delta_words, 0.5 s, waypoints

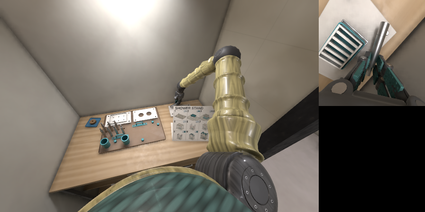R 199 772 875, -2 99 12, -53 -11 84, 18. Base. Head -36 43. Camera 829, 0 69 73, 100 0 0

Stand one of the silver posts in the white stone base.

R left 12 up 60 near 9 tipaway 9 cw 5 tipright 25 close 18 B500500500 E501500
